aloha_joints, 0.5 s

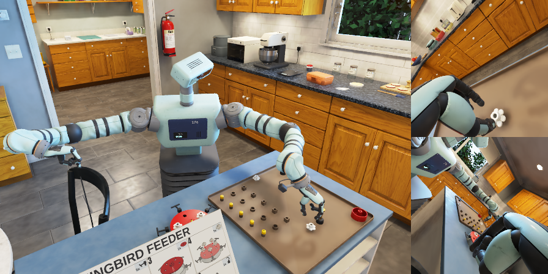R joints 57 83 -15 66 -87 135 56, 480 -410 201, 0 43 -91, -1 91 43, 0, tips 18 37 67, 15 40 105, 5 37 63. L joints 86 64 -59 72 87 -110 117, 672 400 72, 0 0 -100, -54 -84 0, 14, tips 13 -20 104, 13 -59 105, 6 -36 62. Torso joints 157. Base. Camera 1383 -22 752, -89 8 -45, 9 100 -1
[1.494, 1.111, -1.031, 1.253, 1.518, -1.926, 2.048, 0.18, 0.013, -0.020, 0.104, 0.013, -0.059, 0.105, 0.006, -0.036, 0.062, 0.994, 1.451, -0.260, 1.143, -1.520, 2.361, 0.981, 0.00, 0.018, 0.037, 0.067, 0.015, 0.040, 0.105, 0.005, 0.037, 0.063, 0.157, 0.000, 0.000, 0.000]

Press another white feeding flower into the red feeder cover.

[1.479, 1.111, -1.048, 1.219, 1.493, -1.898, 2.066, 0.18, 0.013, -0.021, 0.104, 0.013, -0.059, 0.105, 0.006, -0.036, 0.062, 0.993, 1.450, -0.260, 1.144, -1.520, 2.361, 0.980, 0.00, 0.018, 0.037, 0.067, 0.015, 0.040, 0.105, 0.005, 0.037, 0.063, 0.157, 0.000, 0.000, 0.000]
